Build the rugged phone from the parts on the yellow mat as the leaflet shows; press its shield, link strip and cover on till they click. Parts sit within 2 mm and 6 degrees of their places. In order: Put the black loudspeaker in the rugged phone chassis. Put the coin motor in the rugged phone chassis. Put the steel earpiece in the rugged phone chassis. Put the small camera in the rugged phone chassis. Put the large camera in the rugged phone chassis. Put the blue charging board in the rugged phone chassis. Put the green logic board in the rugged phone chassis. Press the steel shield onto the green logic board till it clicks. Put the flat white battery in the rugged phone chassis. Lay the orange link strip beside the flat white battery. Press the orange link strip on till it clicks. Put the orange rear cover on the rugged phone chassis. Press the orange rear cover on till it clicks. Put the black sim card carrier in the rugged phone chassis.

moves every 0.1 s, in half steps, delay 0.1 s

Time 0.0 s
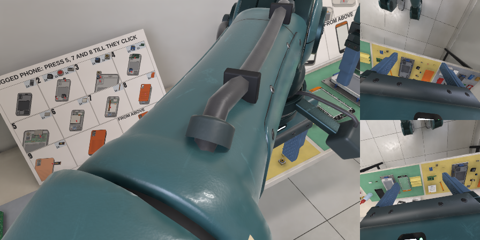C545 R574585357501600500413500451110e641561374 L514587308500600499412500452110e487523237

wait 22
B504504500
B509510500
B514516500
B519522500
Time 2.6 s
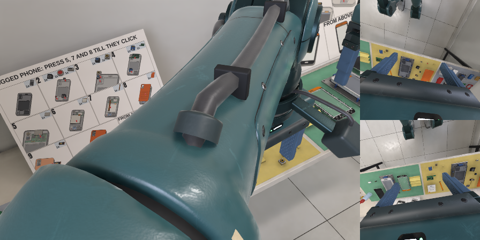C545 R572585357500600500413500451110e639561375 L512587309500600499412499452110e485523238

B523527500
B526530500
B529532501
B531535501
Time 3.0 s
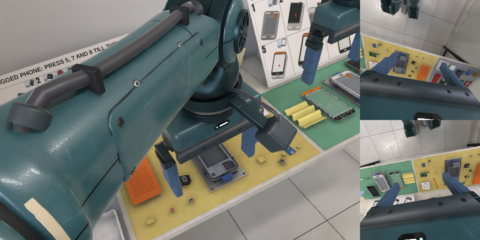C545 R557585361500600500413500451110e625561378 L497587312500600499412500452110e470523241

B531536500
B530534500
B529532500
B526530500
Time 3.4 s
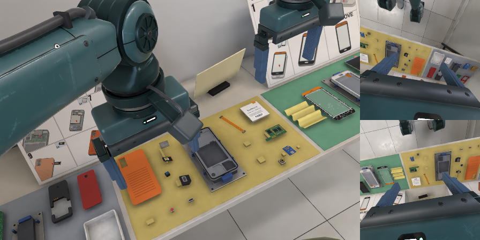C545 R535585366501600500413501451110e600561384 L475587317500600499412500452110e446523246

B523527500
B519522501
B514516501
B509510500
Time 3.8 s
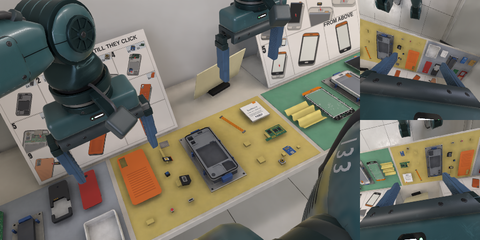C545 R520585369501600500413501451110e587561387 L460587320501600499412500452110e433523249

hold
hold
hold
hold
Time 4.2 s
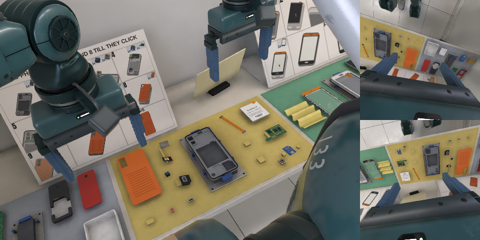C545 R518585369501600500413500451110e586561387 L459587321501600499412500452110e432523249

hold
hold
hold
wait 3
R509512503500500500494e516496502
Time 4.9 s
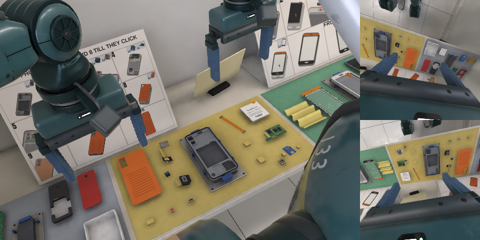C545 R519585369501600500413500451110e586561387 L459587321500600499412500452110e432523249

R521526506500500500481e537492503
R535542509e554490503
R545552512500500500479e566490501
R553560518e573490497
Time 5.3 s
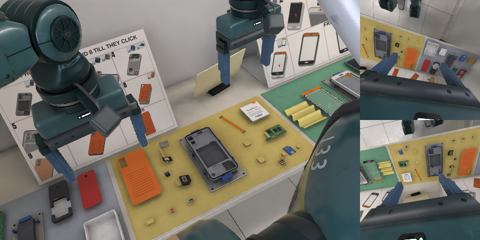C545 R523591371501600500413500451091e593560387 L459587321500600499412500452110e432523249

R557564519500500500478e574506495
R557566519e570524494
R557570519498500499479
R555572518
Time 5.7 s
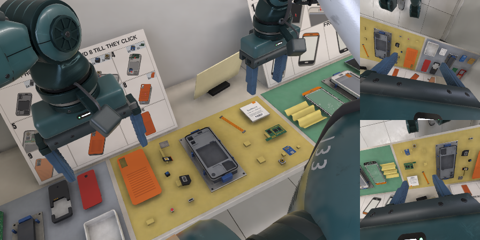C545 R536606375500600500413500451056e612563386 L459587321500600499412500452110e432523249

R555570514500500500481
R553570511
R549564512500500500489
R539550510
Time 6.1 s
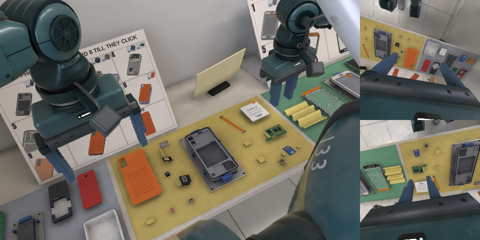C545 R548622378500600499413500451028e625570383 L459587321500600499412500452110e432523249

R526532510
R513516505
R504506501
hold
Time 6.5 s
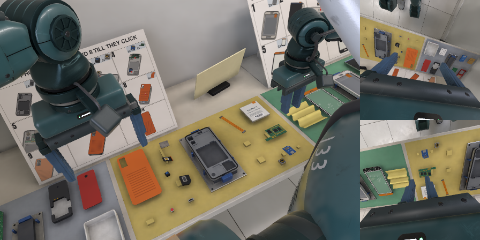C545 R553628380500600499413500451026e628572381 L459587321500600499412500452110e432523249

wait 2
L498500499
L492500497
L484498496503498499500
L477498494504494500500e498506476
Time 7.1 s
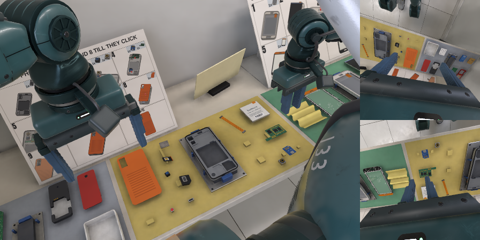C545 R553628380500600499413500451026e628572381 L458587320500600499412500452110e432524249

L472500490504494500500e500506470
L466500488505494498500e498512465
L461500485506494496500e496520460
L456504482508494496500e495524456
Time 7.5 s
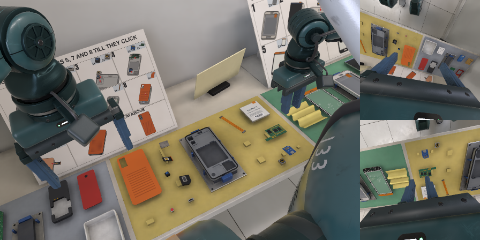C545 R553628380500600499413500451026e628572381 L451587318502600503415503448110e431527240

L454508479508494496500e495530451
L455512477508494495500e495538451
L457518478509494493500e494546453
L463524480510496491500e491554454
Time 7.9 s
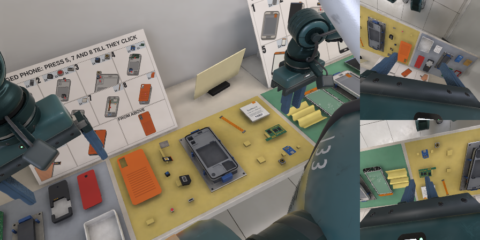C545 R553628380500600499413500451026e628572381 L442588314505599509417509445110e430533232

L468530482510500489500e490564458
L475536487511504487500e492568465
L484544492511508487500e492570476
L495548502511512487500e489576483
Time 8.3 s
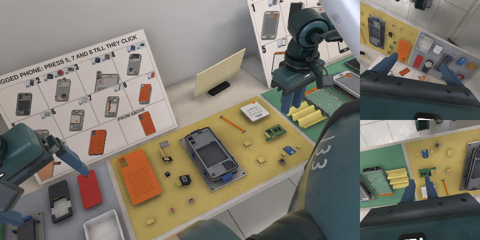C545 R553628380500600499413500451026e628572381 L435596310516597518418523447110e428551222

L506552513512516485500e487580495
L518554521512520485500e485582512
L531554533513526488500e485582524
L542552541512530490500e485580539
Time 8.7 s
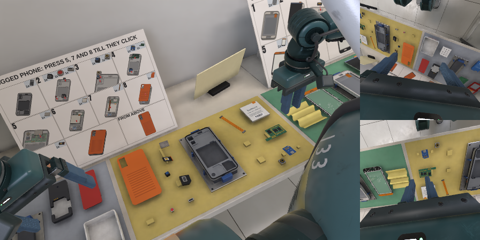C545 R553628380500600499413500451026e628572381 L437607313529593524415537461110e425569224

L552546549514536492500e486568550
L561542554512540496500e486560561
L568536557511542498500e488550574
L575530557510546502500e489538583
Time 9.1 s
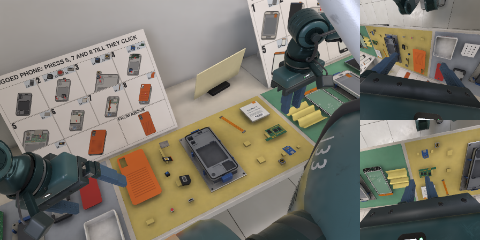C545 R553628380501600499413500451026e628572381 L450617324540589523410543490110e422583238

L576524554511548506500e492526586
L576520549510548508500e495514590
L573518544508548512500e498504591
L567516538509548516500e502492588
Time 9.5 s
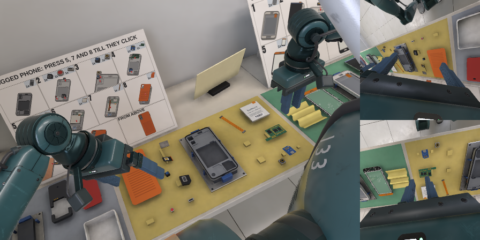C545 R553628380501600499413500451026e628572381 L467622336543589513412539526110e420587258

L560514533508548518500e505482585
L554512528507546522500e507472584
L545512523504542523500e508464576
L534512517504540523500e513464569
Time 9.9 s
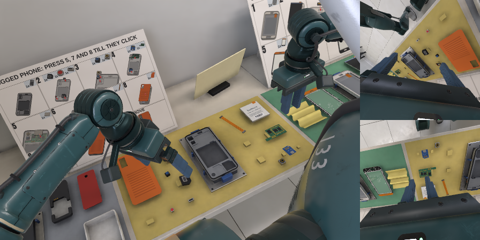C545 R553628380501600499413500451026e628572381 L480625342532595504422524558110e422581276

L524510515504536523500e516462561
L517508513502532522500e518464556
L511508510502528522500e517464547
L505506508502526522500e514464537
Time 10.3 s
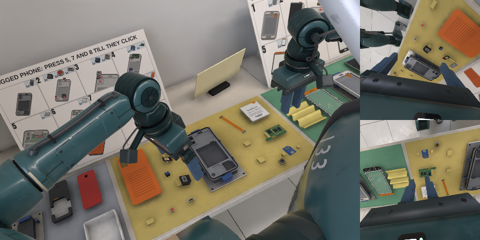C545 R553628380501600499413500451026e628572381 L485628345516599500437510577110e425573288

L502504507501522520500e514464533
L500504506501516515500
L499502504500512513500e510480519
L499500504501510509500
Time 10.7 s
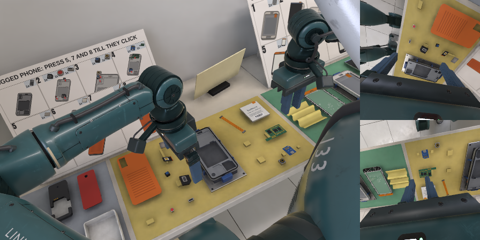C545 R553628380501600499413500451026e628572381 L485629346503600500448502586110e428568293

L499502502500506504500
L500502500499502502500
L498500499
hold
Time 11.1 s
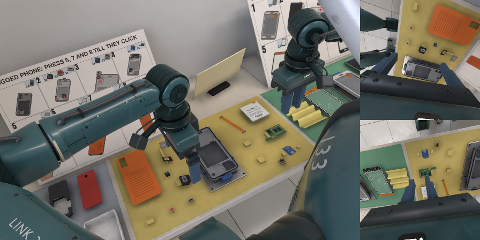C545 R553628380501600499413500451026e628572381 L485629346499600499452500588110e429566295

hold
L502504501499502504494
L501512503498504506482
L503520503497506509500e515496523
